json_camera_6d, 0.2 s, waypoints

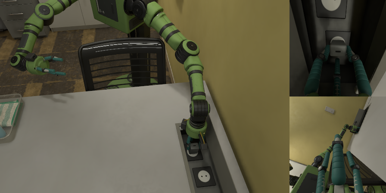R -368 -121 898, 92 15 -35, -17 98 -3, 60. L 222 218 964, 4 75 66, -81 41 -42, 46. Camera 1578, -3 -64 -77
{"right": {"position": [-0.368, -0.121, 0.898], "rotation": [-0.341, -0.089, -0.936, -0.174, 0.984, -0.031], "gripper": 0.060}, "left": {"position": [0.222, 0.218, 0.964], "rotation": [0.582, 0.517, -0.627, -0.812, 0.410, -0.415], "gripper": 0.046}}

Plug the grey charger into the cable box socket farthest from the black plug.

{"right": {"position": [-0.368, -0.121, 0.900], "rotation": [-0.341, -0.090, -0.936, -0.173, 0.984, -0.031], "gripper": 0.060}, "left": {"position": [0.223, 0.231, 0.979], "rotation": [0.581, 0.525, -0.622, -0.813, 0.413, -0.411], "gripper": 0.037}}
